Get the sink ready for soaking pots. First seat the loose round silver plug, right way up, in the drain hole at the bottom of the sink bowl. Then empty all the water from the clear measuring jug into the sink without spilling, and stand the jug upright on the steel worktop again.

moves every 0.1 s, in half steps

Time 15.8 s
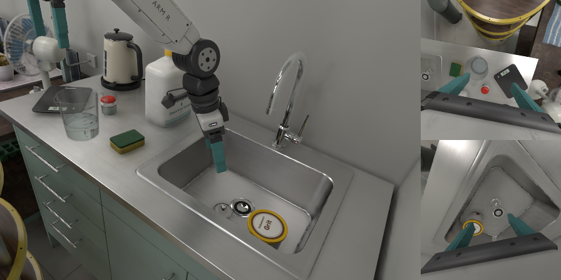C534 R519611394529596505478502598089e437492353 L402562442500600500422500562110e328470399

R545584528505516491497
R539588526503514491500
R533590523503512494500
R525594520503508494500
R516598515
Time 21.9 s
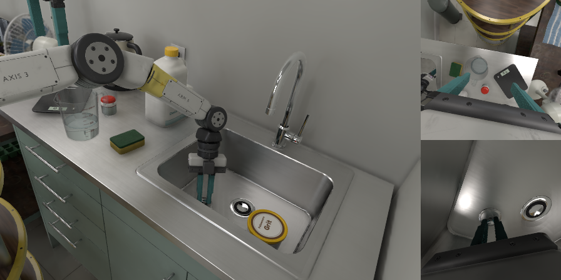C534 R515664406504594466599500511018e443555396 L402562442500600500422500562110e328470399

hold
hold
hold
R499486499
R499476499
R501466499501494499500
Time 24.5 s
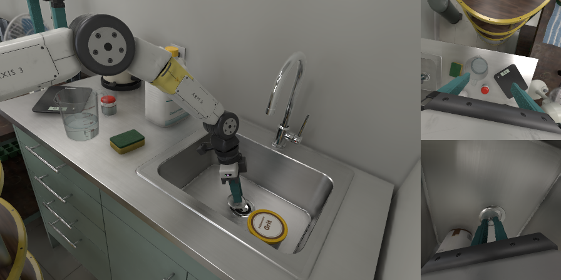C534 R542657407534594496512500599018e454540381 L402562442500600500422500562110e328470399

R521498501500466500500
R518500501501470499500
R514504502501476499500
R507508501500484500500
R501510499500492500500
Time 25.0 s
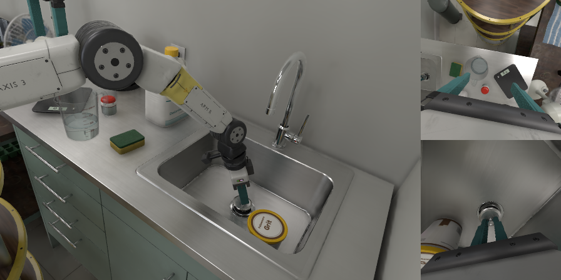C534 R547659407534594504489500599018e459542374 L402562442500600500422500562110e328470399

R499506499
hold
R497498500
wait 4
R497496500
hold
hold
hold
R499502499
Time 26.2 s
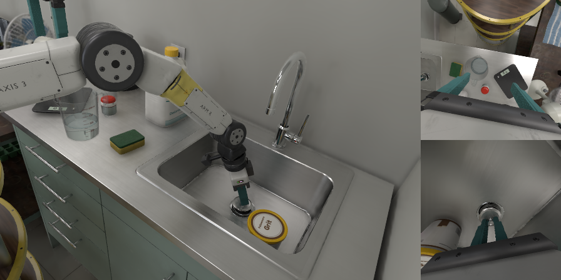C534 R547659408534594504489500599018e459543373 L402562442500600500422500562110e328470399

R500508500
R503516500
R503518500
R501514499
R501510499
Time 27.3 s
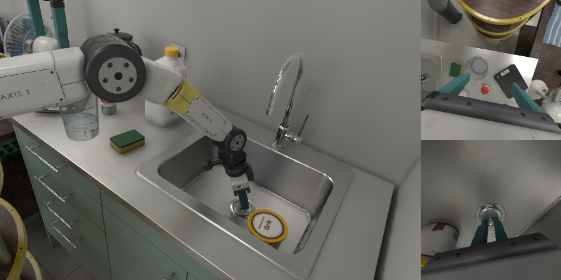C534 R548664408535594504489500599018e460548374 L402562442500600500422500562110e328470399

hold
hold
R497504500
R496498499501500501532
hold
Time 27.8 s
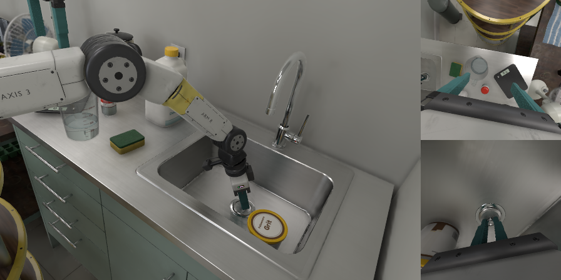C534 R548664408534594504489500599018e460548374 L402562442500600500422500562110e328470399

hold
R497498500
R499496499
hold
hold
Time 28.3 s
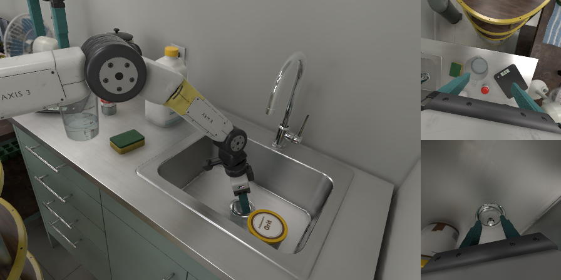C534 R548664408534594504489500599050e460548373 L402562442500600500422500562110e328470399

hold
R499486499 L490494499
R496474499 L479486497
R487454496 L462474494
R477438492 L446462491
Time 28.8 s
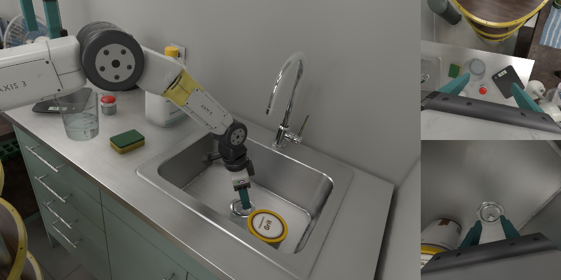C534 R546657407534594504489500599050e459542373 L396558441500600500422500562110e324469396

R457428485 L430450490
R438426475 L419444487
R430424473 L416442485
R430422473499500501500 L417442486
R429420480499498501500 L427448490
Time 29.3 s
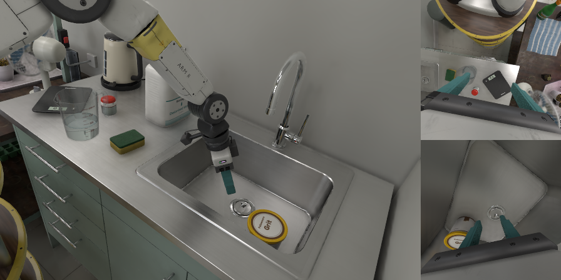C534 R529636400534594504489499599050e449515370 L374542437500600500422500562110e305467385

R426418486497496503500 L440458491
R425414496497494503500 L460472493
R425410507496492504500 L474484495
R424408517496488507500
R423408524496486507503 L496498499
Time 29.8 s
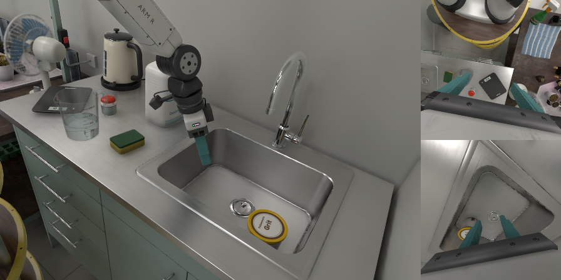C534 R511614401531595505482501598050e431492364 L367537436500600500422500562110e298467380

R419412531496484507500
R414420540496482507510
R408430548495480509500
R404442556493478510508
R400454560495476512500
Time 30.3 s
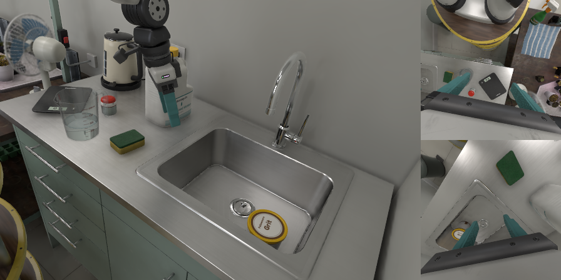C534 R483593414522597506462503592068e416480357 L367537436500600500422500562110e299467380

R399464564495476512511
R399472567493474513500
R398478569493474513511
R398484569495474512500
R399488570495472512510 L497498497
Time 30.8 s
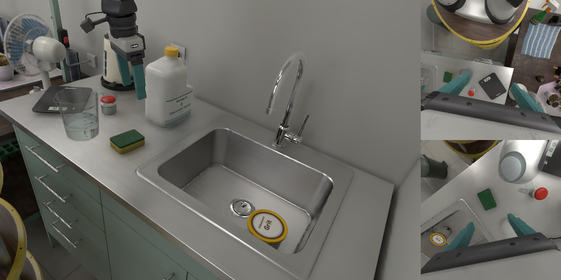C534 R458586431512599504442503581090e409478361 L367537436500600500422500562110e299467380

R401488569495472512500
R403490566495476512508
R416496558496478510500
R432506546496482507500
R452518531497488506500
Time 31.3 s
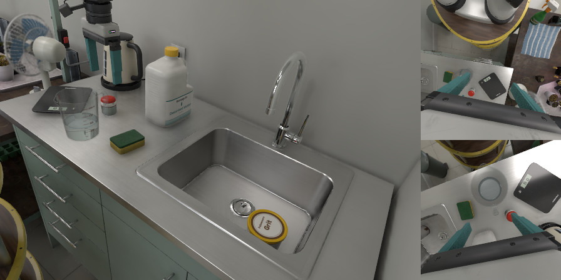C534 R432586449502600500424501565108e406482371 L367537436500600500422500562110e298467380

R468528520499492504500
R485530508
R497524500
R500512497
R500502497
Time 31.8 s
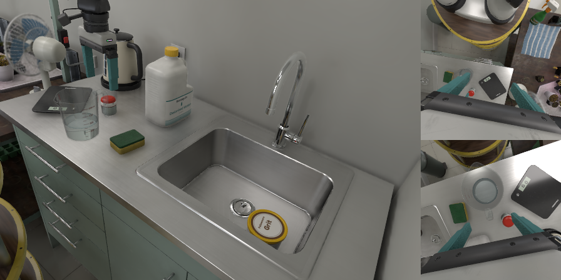C534 R429592451500600500423500563108e406485375 L367537436500600500422500562110e298467380

hold
hold
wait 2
R501500496
L498498496
hold
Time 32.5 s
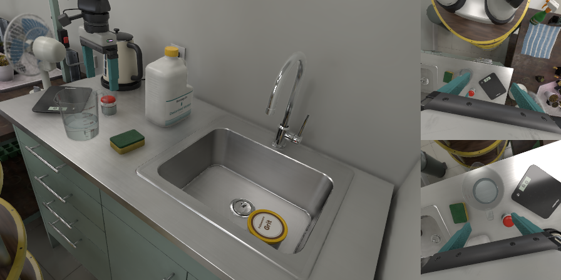C534 R429592451500600500423500563108e406485375 L366537436500600500422500562110e298467380

R500498497
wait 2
R501508499
R501520499
R501538499
R503554500
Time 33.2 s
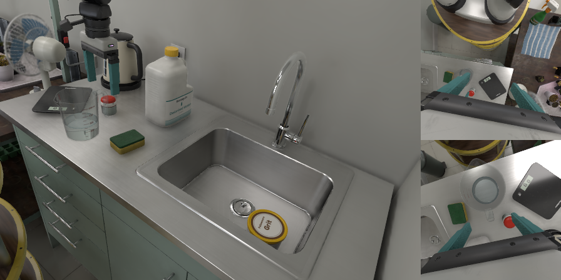C534 R430595451500600500423500563108e407486377 L366537436500600500422500562110e298467380

R501564499
R500566497
R500564497
R500558497
R499542499
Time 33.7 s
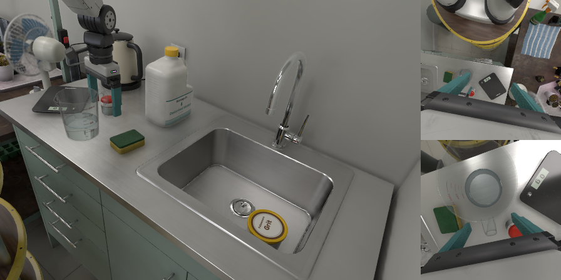C534 R430615451500600499423500563108e409493384 L366537436500600500422500562110e298467380

R499524499
R500510497
hold
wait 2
R499498499500500500460
R499498499500500500460
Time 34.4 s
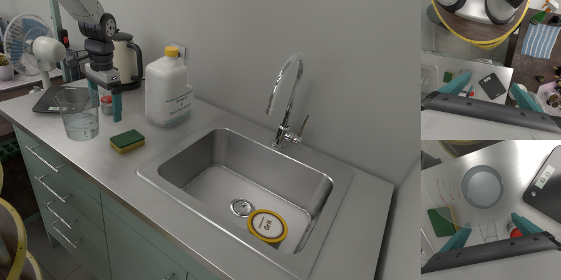C534 R430619451500600500423500563108e410494386 L366537436500600500422500562110e298467380

R499498499500500500460
hold
R500500497500500500460
R500500497500500500460
R500498497500500500460
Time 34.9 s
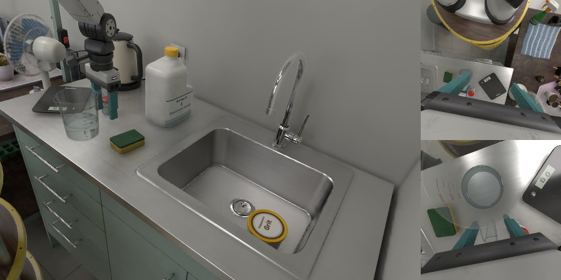C534 R430619451500600499423500563062e410494386 L366537436500600500422500562110e298467380

R499498499500500500460
R499498499503500500460
hold
R500500497500500500500
hold
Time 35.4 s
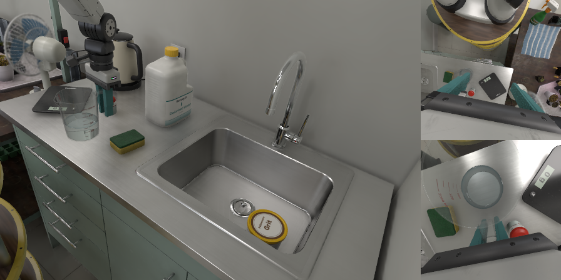C534 R430619451500600500423500563020e410494386 L366537436500600500422500562110e298467380

hold
hold
R500492497
R500482497
R499462499
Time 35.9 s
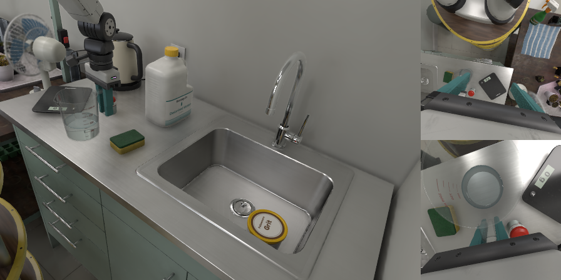C534 R430618451500600501423500563020e410493385 L366537436500600500422500562110e298467380

R499446499
R499442499
R499442499
R499456499
R497472497
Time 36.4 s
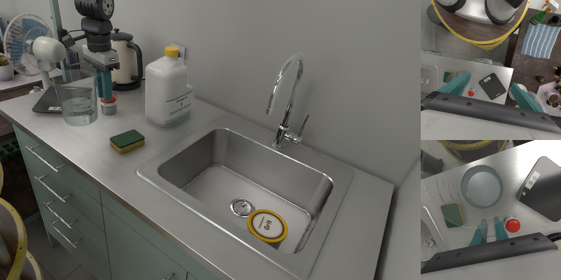C534 R430604451501600501423500563020e408488379 L366537436500600500422500562110e298467380

R498486496
hold
hold
R499496499496500504500
hold
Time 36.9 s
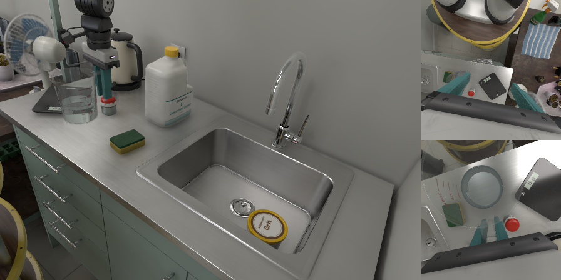C534 R430603451501600501423500563020e408488379 L366537436500600500422500562110e298467380

hold
R498494496
hold
R498494496
hold
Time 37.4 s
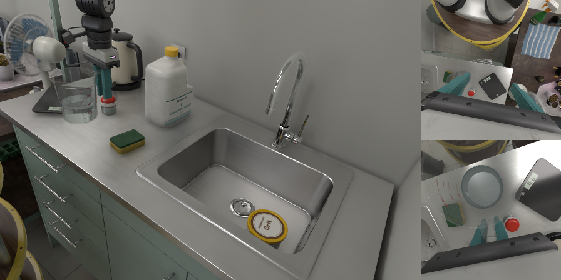C534 R430603451500600500423500563020e408488379 L366537436500600500422500562110e298467380

hold
R503494491496502502500
R508494486496506502500
R522494477499510501500
R534496466499512501500
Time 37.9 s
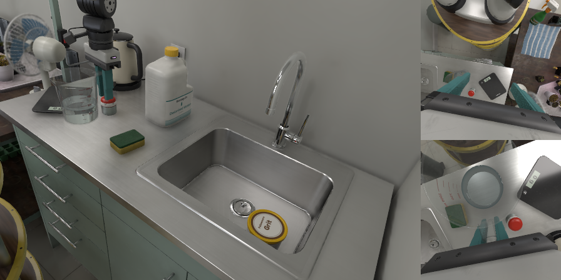C534 R433603448500600500425500567020e408487377 L366537436500600500422500562110e298467380

R545496455497516503500
R555494444496522502500
R566492435497526500500
R571494430500530500500 L500498497
R574494424499530501500
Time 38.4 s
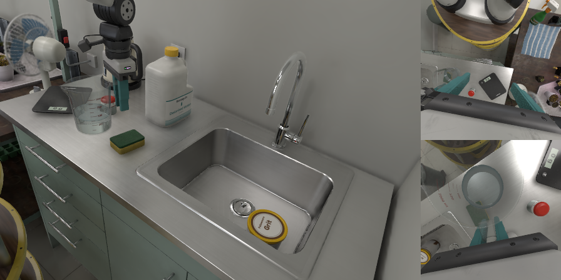C534 R450603433502600501442500582020e413484369 L367537436500600500422500562110e298467380

R574494421497530500500
R575492425499530499500
R574492424499532499500
R577490424497532497500
R577490427498532496500
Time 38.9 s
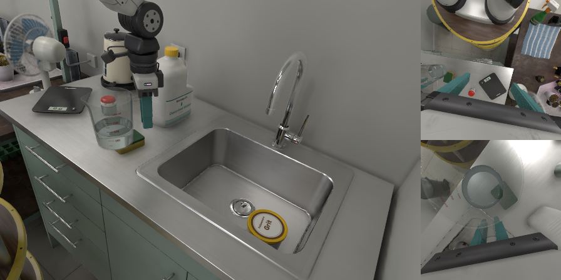C534 R472602413505600500469502595020e418482361 L367537436500600500422500562110e298467380

R578490428498532496500
R578488428497532494500
R580488429497532492500
R581486431498534490500
R581484433497534489500
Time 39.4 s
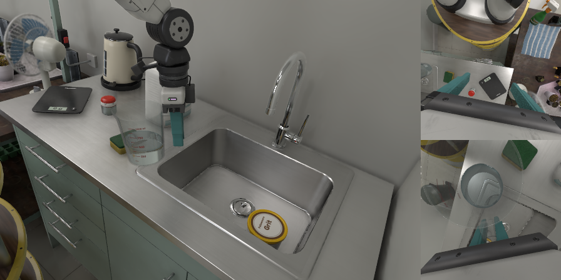C534 R495600393514599496501504600020e423484357 L367537436500600500422500562110e298467380

R583484435497534486500
R583482438497534486500
R581482442497532486500
R582484445495532485500
R580488446495530482500
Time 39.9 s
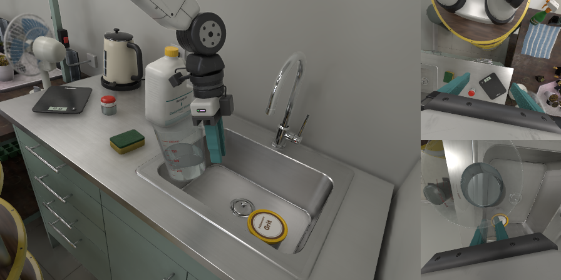C534 R519597377527595486534504594020e428489361 L367537436500600500422500562110e298467380

R582492450492528479500
R583494452491526478500
R584500460489522479500
R584506466488518478500
R583514473485512475500
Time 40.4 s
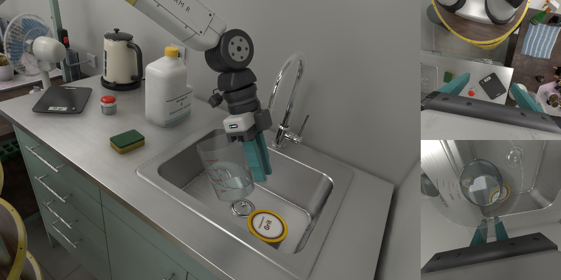C534 R541597365541587471555502584020e436502372 L367537436500600500422500562110e298467380

R578516477484508477500
R569516485484508479500
R558512488485506481500
R538504494487504482500
R520494499488502483500
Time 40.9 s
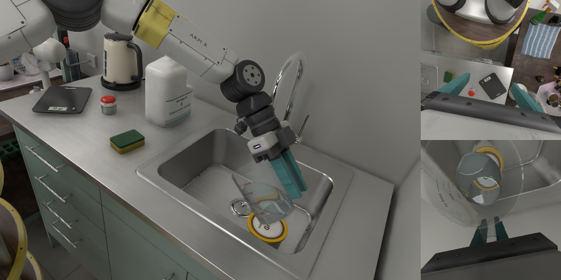C534 R562602360556568453563501578020e443522384 L367537436500600500422500562110e298467380

R504488504490500488500
R496486504490500490500
R492484506493500490500
R490484505493500490500
R489484506491500492500
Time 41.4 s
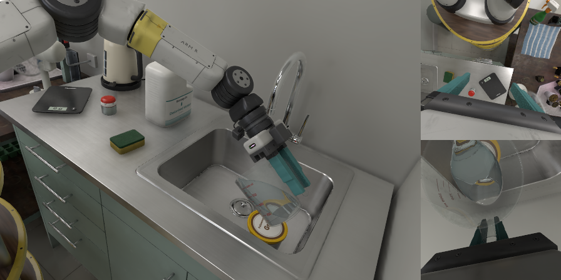C534 R563600361564556447563501577020e437528393 L367537436500600500422500562110e298467380

R489484506491500492500
R489484506493500490500
R489484506493500490500e480518525
R489484506493500490500e481520523
R488486508493500490500e480524525
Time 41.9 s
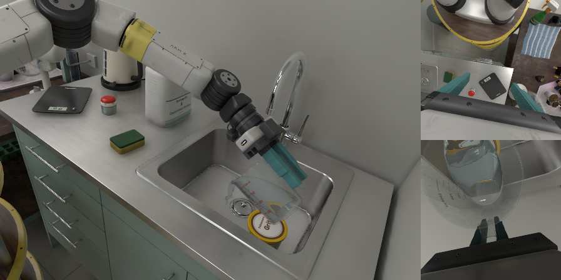C534 R561596363569545443563501577020e431534401 L367537436500600500422500562110e298467380

R488486508491500492500e480526525
R488486508491500492500e481528523
R488486508493500490500e480530522
R486486506491500489500e480532522
R486488506491500489500e481532520
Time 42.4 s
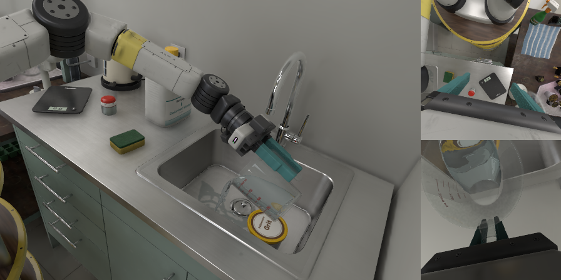C534 R558593365573532440563501577020e425542408 L367537436500600500422500562110e298467380

R486490509493500490500e479534519
R486488509491500492500e481536518
R488488508491500489500e482536516
R486490509491500489500
R486490509491500489500
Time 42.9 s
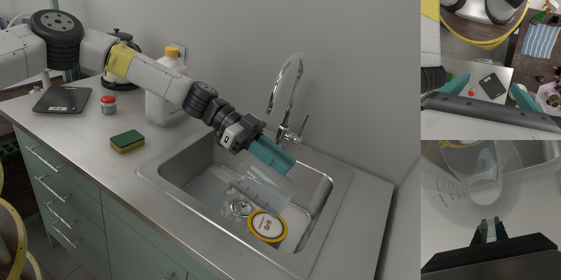C534 R555591368576519438563501578020e419552413 L367537436500600500422500562110e298467380

R486492509493500490500
R485490508491500489500
R483490509491500489500
R482490513490500488500
R479490513488500486500
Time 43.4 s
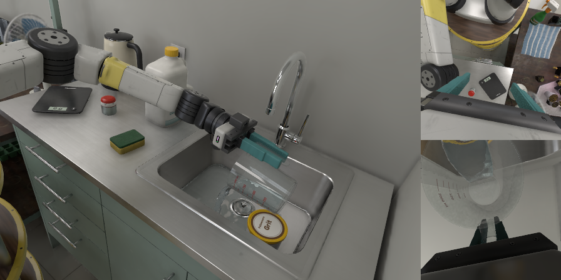C534 R551589371578505437563501578020e412564417 L367537436500600500422500562110e298467380

R479490513487500485500
R477488516487500485500
R475488518485500484500
R477490516487500482500
R478492515488500483500
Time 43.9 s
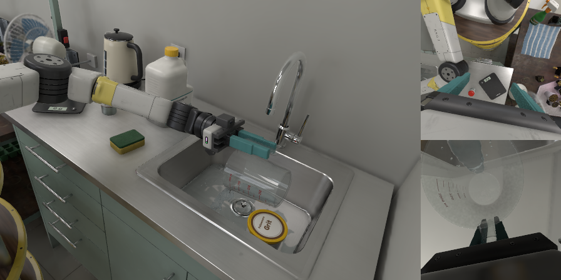C534 R545587375577487438563501578020e406579418 L367537436500600500422500562110e298467380

R483492512491500489500
R490494505494500495500
R494496500497500494500
hold
hold
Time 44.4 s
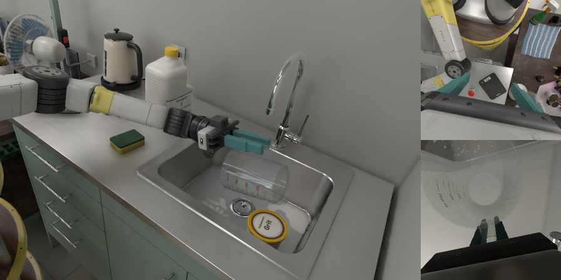C534 R542586378576477439563500578020e404585417 L367537436500600500422500562110e298467380

R500496497
R500496497501500499500
hold
hold
R501498496503500503500
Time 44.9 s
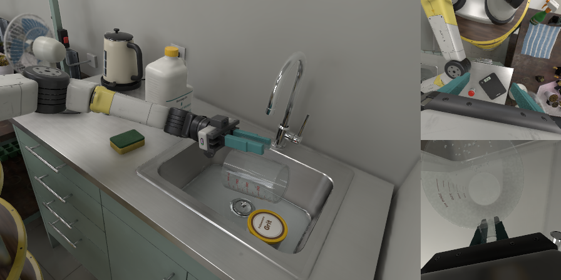C534 R542586378576477439563500578020e404585417 L367537436500600500422500562110e298467380

R508500491507500507500
R516500485510500512500
R520500478515500519500
R527504474521500525500
R534506469524500527500
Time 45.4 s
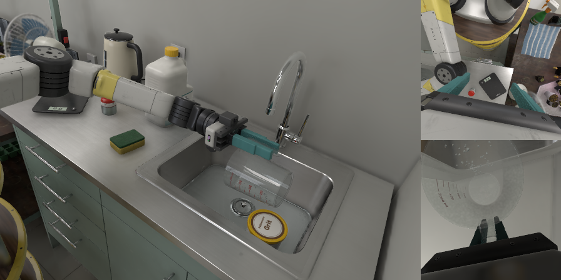C534 R547587373577496437563500577020e409570418 L367537436500600500422500562110e298467380

R536508468527500530500
R533510468527500530500
R530512471525498532500
R525514474525496532500
R509510484524492533500
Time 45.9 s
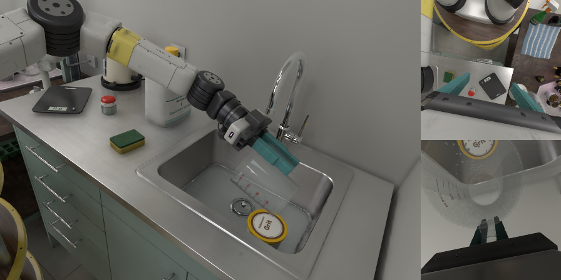C534 R557591365573534441563500578020e423539408 L367537436500600500422500562110e298467380

R488508495521488533500
R465504508517484532500
R444500522514478532500
R425498534511472532500
R414498540511470532500
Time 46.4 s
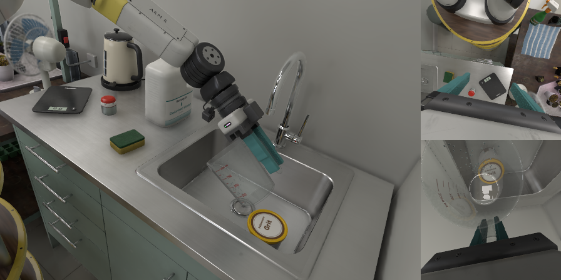C534 R546592369567563461546506589020e422507391 L367537436500600500422500562110e298467380

R408500543511470535500
R405502543510470536500
R404502544511470535500
R401502547511470535500
R400502552508470532500
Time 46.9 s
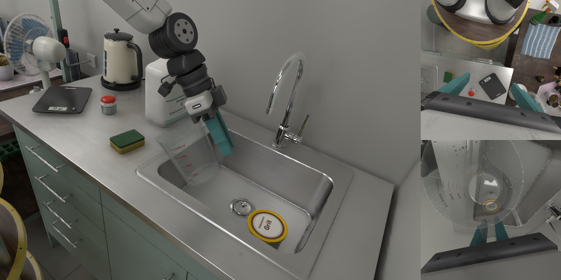C534 R520593382550585486515507599020e417485367 L367537436500600500422500562110e298467380

R401504556507470531500
R406506557504470528500
R407508558502472524500
R409510563501474523500
R410508564499472521500
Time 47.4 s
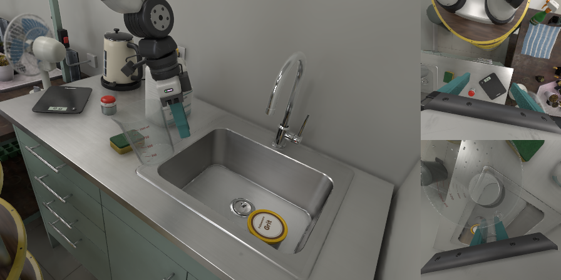C534 R494595398531595501485504599020e414479356 L367537436500600500422500562110e298467380

R413510564499472518500
R415510565498474517500
R417510568496474516500
R419510569496474513500
R420510568496474510500
